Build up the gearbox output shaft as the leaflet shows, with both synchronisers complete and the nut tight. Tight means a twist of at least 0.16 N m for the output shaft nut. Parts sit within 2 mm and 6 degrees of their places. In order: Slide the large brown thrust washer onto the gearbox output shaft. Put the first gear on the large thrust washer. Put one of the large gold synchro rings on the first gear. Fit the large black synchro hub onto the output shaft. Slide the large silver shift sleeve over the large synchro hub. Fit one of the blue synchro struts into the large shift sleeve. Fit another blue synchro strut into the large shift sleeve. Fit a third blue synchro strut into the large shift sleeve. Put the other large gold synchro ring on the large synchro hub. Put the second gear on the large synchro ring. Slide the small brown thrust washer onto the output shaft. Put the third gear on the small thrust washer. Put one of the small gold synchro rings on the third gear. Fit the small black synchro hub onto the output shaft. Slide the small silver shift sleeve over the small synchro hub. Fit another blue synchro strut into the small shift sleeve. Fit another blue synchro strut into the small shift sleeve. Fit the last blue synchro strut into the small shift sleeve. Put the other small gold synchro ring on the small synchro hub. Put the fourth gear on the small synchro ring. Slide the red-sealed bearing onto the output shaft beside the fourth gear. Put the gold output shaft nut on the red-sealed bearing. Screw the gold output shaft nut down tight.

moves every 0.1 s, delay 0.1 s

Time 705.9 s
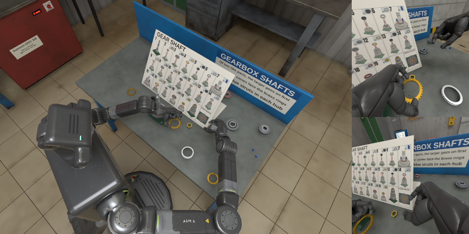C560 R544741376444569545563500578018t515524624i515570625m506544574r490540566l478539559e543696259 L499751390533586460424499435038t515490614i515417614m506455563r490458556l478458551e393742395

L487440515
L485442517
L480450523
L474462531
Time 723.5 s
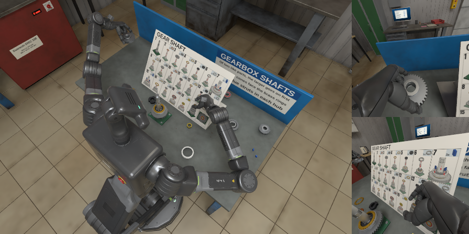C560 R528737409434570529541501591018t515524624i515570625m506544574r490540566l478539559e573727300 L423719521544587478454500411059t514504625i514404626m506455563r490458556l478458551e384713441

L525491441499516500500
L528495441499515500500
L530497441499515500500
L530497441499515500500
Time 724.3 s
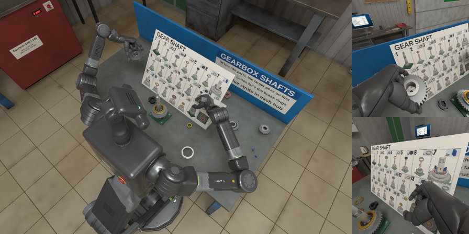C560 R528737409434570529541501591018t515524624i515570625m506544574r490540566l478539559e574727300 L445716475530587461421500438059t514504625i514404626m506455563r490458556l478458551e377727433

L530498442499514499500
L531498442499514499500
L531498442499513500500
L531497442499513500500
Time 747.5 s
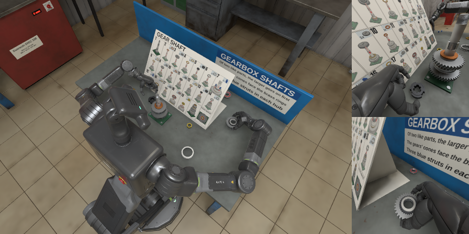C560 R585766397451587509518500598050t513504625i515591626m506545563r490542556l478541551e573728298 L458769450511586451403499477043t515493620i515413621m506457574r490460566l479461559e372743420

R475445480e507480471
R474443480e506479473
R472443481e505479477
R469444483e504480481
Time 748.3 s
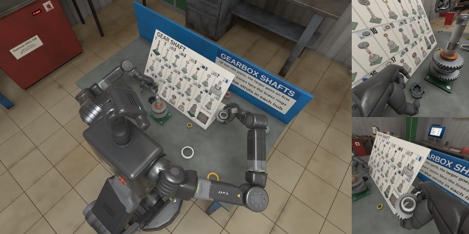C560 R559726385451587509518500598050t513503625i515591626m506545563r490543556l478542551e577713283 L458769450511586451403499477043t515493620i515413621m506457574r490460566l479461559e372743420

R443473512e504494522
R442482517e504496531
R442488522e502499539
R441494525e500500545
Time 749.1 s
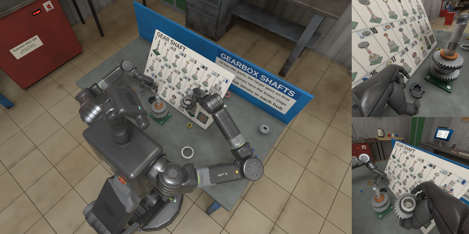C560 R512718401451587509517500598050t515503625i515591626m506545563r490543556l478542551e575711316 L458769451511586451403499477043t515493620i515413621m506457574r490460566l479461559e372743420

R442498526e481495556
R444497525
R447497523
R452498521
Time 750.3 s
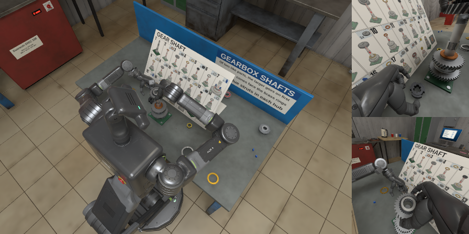C560 R476724418451587509518500598050t515503625i515591626m506545563r490543556l478542551e558712348 L458769450511586451403500477043t515493620i515413621m506457574r490460566l479461559e372743420

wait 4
R500497498
hold
hold
R500500497
R500503497
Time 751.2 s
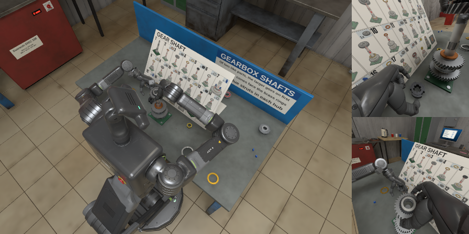C560 R476724418451587509518500598050t514504625i515591626m506545563r490543556l478542551e558712348 L458769450511586451403499477043t515493620i515413621m506457574r490460566l479461559e372743420

R500510497
R501515498
R501521498
R501522498e501513494
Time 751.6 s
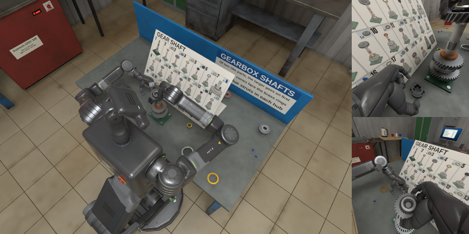C560 R476730417451587509518500598050t514504625i515591626m506545563r490543556l478542551e558716346 L458769450511586451403499477043t515493620i515413621m506457574r490460566l479461559e372743420

R500519498e501510495
R500513499e500507497
R500508499e500505498
R501505499
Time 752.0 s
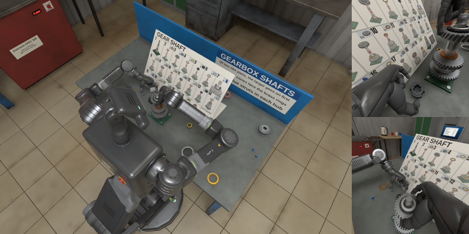C560 R476738417451586509517500598050t514504625i515591626m506545563r490543556l478542551e558720344 L458769450511586451403499477043t515493620i515413621m506457574r490460566l479461559e372743420

R501505498
R500504498
R500502498
hold
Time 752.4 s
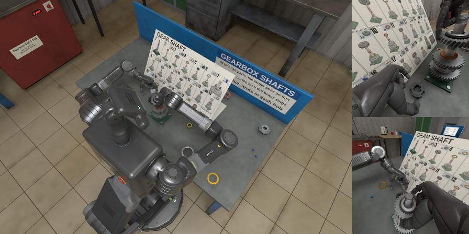C560 R476740417451586509518500598050t514504625i515591626m506545563r490543556l478542551e558722344 L458769450511586451403499477043t515493620i515413621m506457574r490460566l479461559e372743420

hold
hold
R500503498
R500509498
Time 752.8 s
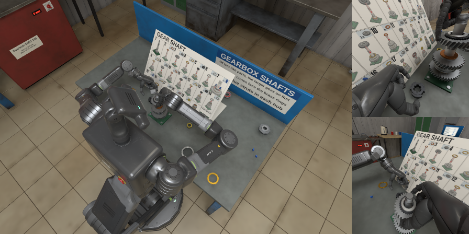C560 R476741417451587509518500598050t514504625i515591626m506545563r490543556l478542551e558722344 L458769451511586451403499477043t515493620i515413621m506457574r490460566l479461559e372743420

R501515498
R501516498
R500514498
R500509498
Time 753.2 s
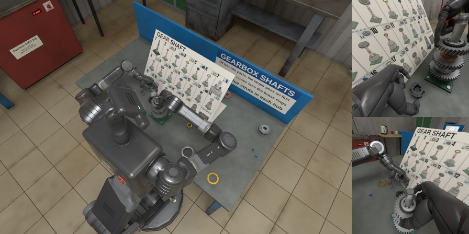C560 R476747417451587509517500598050t515504625i515591626m506545563r490543556l478542551e558726342 L458769451511586451403499477043t515493620i515413621m506457574r490460566l479461559e372743420

R501506498
R500505498t502526498i501474499
R500503498t501509501i500491501
Rt500499500i500501500
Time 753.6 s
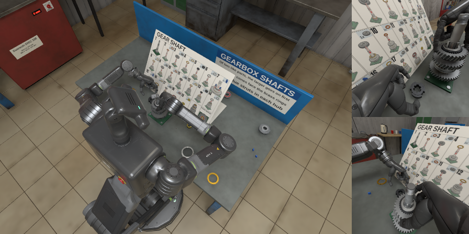C560 R476751417451587509518500598050t514504625i515592626m506545563r490543556l478542551e557728341 L458769450511586451403499477043t515493620i515413621m506457574r490460566l479461559e372743420

Rt500499500
Rt500498500i500501500
Rt500498500i500501500
Rt500493500i500505500m500499502r500499501l500499501
Rt501492500i501508499m500499505r500499502l500500503
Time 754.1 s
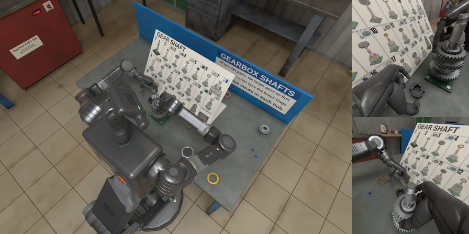C560 R476750417451586509518500598057t514499625i515597626m506545563r490543556l478542551e557728341 L458769450511586451403499477043t515493620i515413621m506457574r490460566l479461559e372743420

Ri501505499m500498507r500498506l500499504
Ri500501500m500499507r500499504l501498506
Rt500499500m500500506r500499506l501498503
Rr500499505l500500502
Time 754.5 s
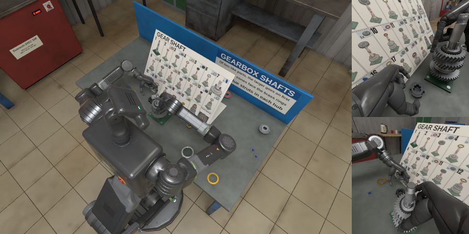C560 R476751417451586509518500598065t515493624i515602625m506543572r490541562l478540557e557728341 L458769450511586451403499477043t515493620i515413621m506457574r490460566l479461559e372743420

Rm500500502r500499503l500500502
Rm500500501r500500502
Rm500500501
hold
R502496499l501499501
R505490498
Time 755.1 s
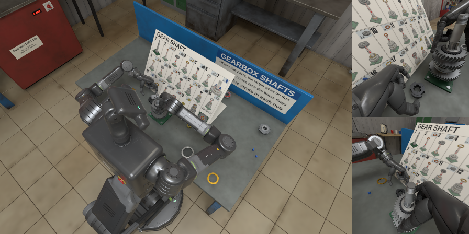C560 R476751417451586509518500598065t515492624i515601625m506543574r490540566l478540559e557728341 L458769450511586451403499477043t515493620i515413621m506457574r490460566l479461559e372743420

R514487496
R526489494
R536493491500499500500e521490475
R539496487e522490469
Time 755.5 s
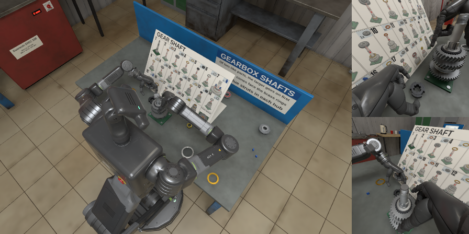C560 R483747416451587509518500598065t515492624i515601625m506543574r490540566l479539560e563725335 L458769450511586451403500477043t515493620i515413621m506457574r490460566l479461559e372743420

R537500481500494500500t500505500i500495500e522491464
R532504473500486500500t500511500i500489500
R531508464500479500500t500511500i500488500
R532510455500474501500t500510500i500489500
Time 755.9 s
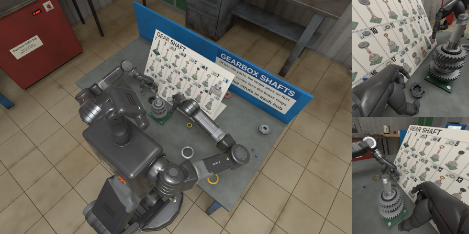C560 R498748407450587502505500600053t515500625i515592625m506543574r490540566l479539560e572721319 L458769450511586451403499477043t515493620i515413621m506457574r490460566l479461559e372743420

R533512450500472501500t500504500i500495500
R533513449500471501500t500504500i500497500
R533514448500471500500i500497500
R533514448500470500500t501513499i501486499m500500498r500500498l500500498
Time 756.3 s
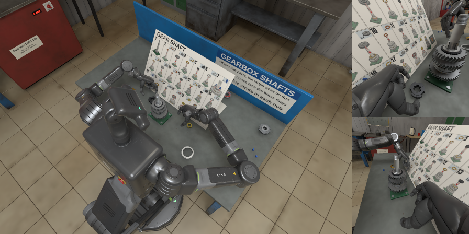C560 R511753388452586484468500595042t515507625i515585625m506543574r490540566l479539560e576721300 L458769450511586451403500477043t515493620i515413621m506457574r490460566l479461559e372743420

R533514448500470500500t500502500i500499500m500501500r500500501l501500500
R533514448499470501500i500504500m500500501r500500501
R533514448499470500500m500500501r500500501l500500501
R532514447499469500500
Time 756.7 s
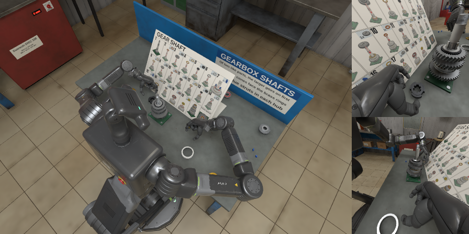C560 R525758367462586467433499574037t515511625i515583625m506544574r490540566l479539559e576721290 L458769450511586451403499477043t515493620i515413621m506457574r490460566l479461559e372743420

R532514447499470500500e500495486
R532515447499470500500
R532514448499470500500
R531514448498470499500
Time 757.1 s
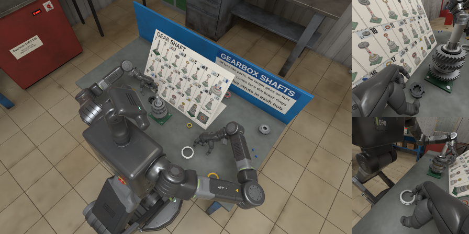C560 R539764346478586455409498542039t515510625i515584625m506544574r490540566l478539560e575720283 L458769450511586451403499477043t515493620i515413621m506457574r490460566l479461559e372743420

R528513453498473499500
R524511459499477499500
R518508468499482499500
R513505477499487499500
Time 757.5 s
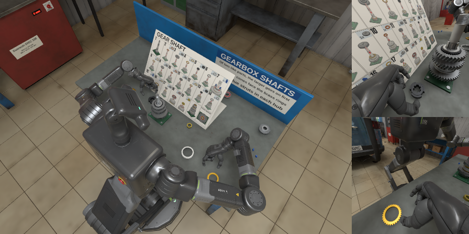C560 R551769328495586449400499509039t515510625i515584625m506544574r490540566l478539560e575718278 L458769450511586451403499477043t515493620i515413621m506457574r490460566l479461559e372743420

R507503487499493500500
R503501494499497500500
R501500499
hold
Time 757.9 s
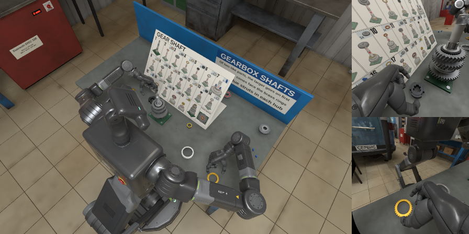C560 R554770323499586448400499500039t515510625i515584625m506544574r490540566l478539560e575718277 L458769450511586451403499477043t515493620i515413621m506457574r490460566l479461559e372743420

hold
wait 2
R499500500
R499500501
hold
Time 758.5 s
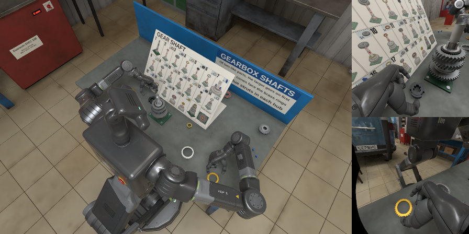C560 R554771323500585448400499500039t515510625i515584625m506544574r490540566l478539560e575719277 L458769450511586451403499477043t515493620i515413621m506457574r490460566l479461559e372743420

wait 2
Rt500499500i500501500
Rt500495501i500507501
Rt500487500i500514500
Rt500482499i500517499
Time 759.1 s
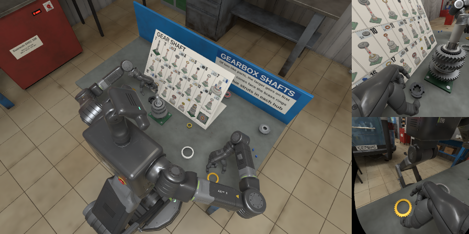C560 R554771324500585448400499500049t515504625i515592626m506544574r490540566l478539560e575719277 L458769450511586451403499477043t515493620i515413621m506457574r490460566l479461559e372743420

Rt500484498i500514498
hold
hold
hold
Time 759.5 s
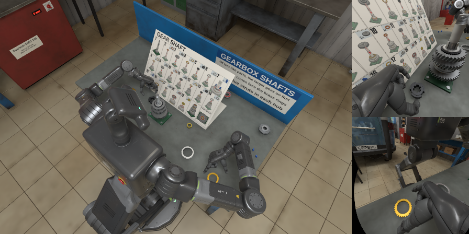C560 R554771324500585448400499500071t515488623i515604624m506544574r490540566l478539560e575719277 L458769450511586451403499477043t515493620i515413621m506457574r490460566l479461559e372743420

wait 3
R499503496t500508501i500497501
R498507492t500513501i500491501
R496511487t500514500i500488501
R495513486t500512495i500491500
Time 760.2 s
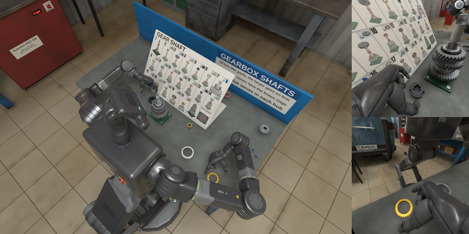C560 R553772322500586448400499500057t515498624i515597626m506544574r490540566l478539560e574719275 L458769450511586451403499477043t515493620i515413621m506457574r490460566l479461559e372743420

R496511488i500495498
R497508491t500504494i500493490
R499504495t500503495i500496494
Ri500497492
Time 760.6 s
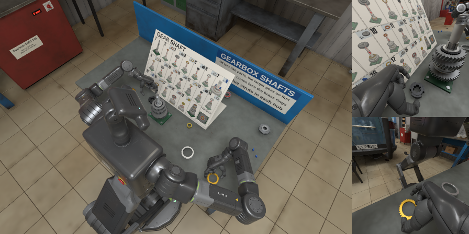C560 R552777317500585448400499500041t515508618i515585621m506544574r490540566l478539560e573719272 L458769450511586451403499477043t515493620i515413621m506457574r490460566l479461559e372743420

Rt500506498i500497501m500500499r500500499
Rt499500500i500500498m501500500r501500500
Rt499499500m500500501r501500500
Rt500497500m500500501r500500501
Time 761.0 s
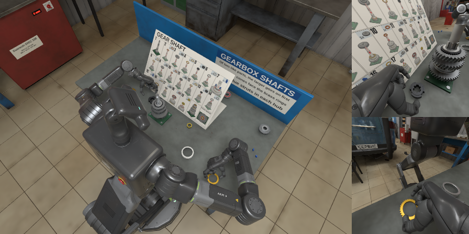C560 R552777317500585448400499500037t515511616i515583618m507544574r490540566l478539560e573719272 L458769450511586451403499477043t515493620i515413621m506457574r490460566l479461559e372743420

Rr499500500
R499502500
R499507500
R500510500e501501503
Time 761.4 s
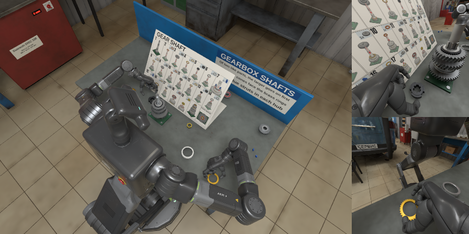C560 R552778317499585448400499500040t515509616i515585617m506544575r490540566l478539560e573719272 L458769450511586451403499477043t515493620i515413621m506457574r490460566l479461559e372743420

R500510500
R500508500
R500506500
R500505499t501506492i501494492
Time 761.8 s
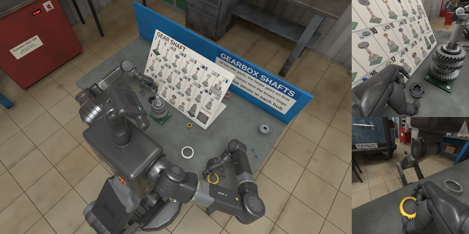C560 R552782317499585448400499500040t515509616i515585617m506544575r490540566l478539560e573720273 L458769450511586451403499477043t515493620i515413621m506457574r490460566l479461559e372743421

R500503499t501511491i501489491
R500502500t501511492i501489493
Rt499500502i500497502m500500499
Rt498502503i500492502m500500497r500501498l500500498
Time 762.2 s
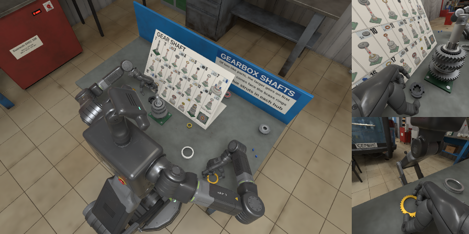C560 R552783317499585448400499500034t517514610i515583611m506544575r490540566l478539560e573720274 L458769450511586451403499477043t515493620i515413621m506457574r490460566l479461559e372743421

Rt499507502i501488500r500500497l501500497
Rt499509500m500500497r500500497
R500501499t499510498i501491497m500500497r500500497l501501497
Rm500500497r500500497
Rm500500497r500500497l501501498
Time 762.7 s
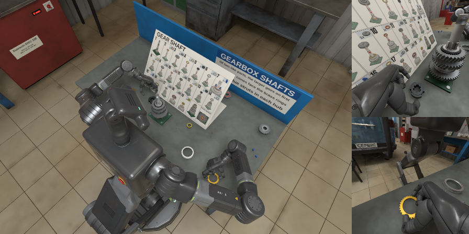C560 R552783317500586448400500500035t516513612i515581612m506544569r490540562l479540555e573720274 L458769450511586451403499477043t515493620i515413621m506457574r490460566l479461559e372743421

R500498499m500500497r500500497l500500498
R500495499
R499490500m500500497r500501497l500500498
R498485503
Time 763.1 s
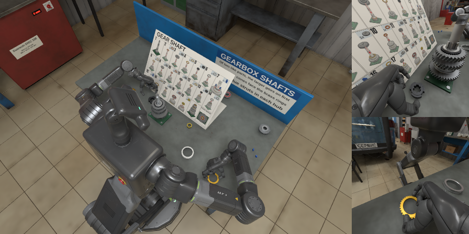C560 R552781317500585448400499500035t515513612i515581612m506544566r490540559l479540553e573720273 L458769450511586451403499477043t515493620i515413621m506457574r490460566l479461559e372743421

R492479510500502500500m500500497l500501498
R486474519500504500500
R478471530500506500500m500501498r500501499l500501499
R472470538500508500500
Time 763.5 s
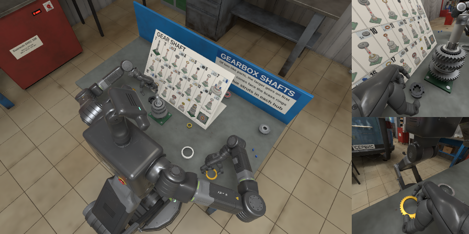C560 R546772324497586448400500505035t515513612i515581612m506544563r490541557l478541551e574719277 L458769450511587451403499477043t515493620i515413621m506457574r490460566l479461559e372743421

R468469543500509500500
R467468545500509500500r499501499e505501535
R467467545500510500500e504499538
R467468545500510500500e503498539
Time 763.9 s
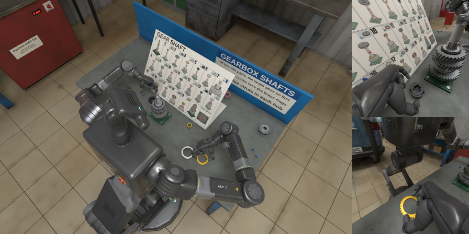C560 R533759342491586449401500517035t515513612i515581612m506545563r490542556l478541551e576720291 L458769450511587451403499477043t515493620i515413621m506457574r490460566l479461559e372743421

R467468544500510500500e501498541
R467468544501509501500e499496543
R467467545501509501500
R467468544500509500500
